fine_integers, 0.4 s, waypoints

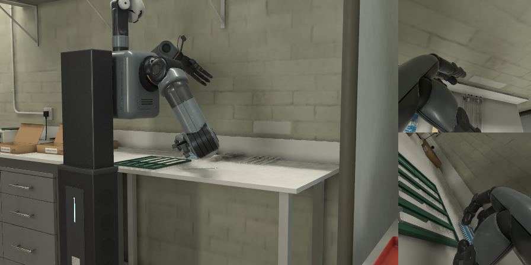R 414 3 56, 48 35 -80, 33 78 54, 11, tips 17 27 108, 26 65 109, 6 43 75, -13 41 66. L 591 21 418, 7 -86 -51, -90 -28 35, 96, tips 17 13 122, 29 -106 123, 6 -107 125, -18 -107 121. Base. Camera -1078 -1301 308, 77 63 -8, 63 -78 0
41415,267,5641,6462,25698,6722,1081,1691,2697,10765,2562,6512,10869,560,4345,7461,-1314,4060,6648,59142,2099,41792,18820,-11202,7309,9600,1685,1263,12196,2906,-10595,12350,560,-10687,12460,-1799,-10703,12098,0,0,0

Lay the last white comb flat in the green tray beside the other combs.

42028,-16007,4494,12056,26774,3041,1117,1697,2647,10769,2539,6467,10865,560,4347,7472,-1335,4053,6583,59151,2185,41790,18824,-11196,7313,9600,1683,1261,12196,2905,-10595,12350,560,-10686,12460,-1800,-10704,12098,0,-3,1
